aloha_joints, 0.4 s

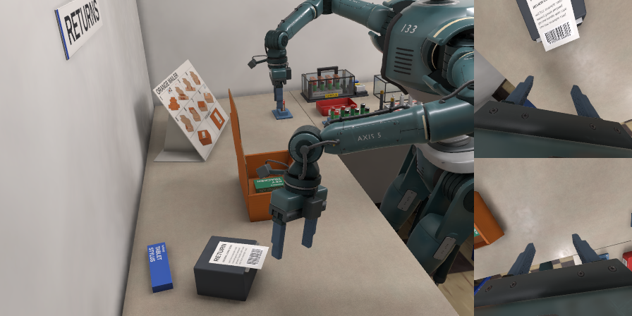R joints 115 56 -125 110 98 -72 48, 432 -271 177, 1 1 -100, 1 -100 -1, 73. L joints 91 74 -102 87 82 -71 -36, 480 503 137, 17 12 -98, -76 -61 -21, 74. Torso joints 447. Base. Camera 556 1237 681, 2 -90 -43, -100 1 -8
[1.588, 1.293, -1.788, 1.513, 1.423, -1.236, -0.634, 0.68, 2.004, 0.970, -2.175, 1.921, 1.717, -1.257, 0.846, 0.67, 0.447, 0.000, 0.000, 0.000]

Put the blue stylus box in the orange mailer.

[1.588, 1.292, -1.789, 1.512, 1.423, -1.236, -0.634, 0.68, 2.004, 0.969, -2.175, 1.921, 1.717, -1.257, 0.846, 0.67, 0.447, 0.013, 0.055, -0.209]
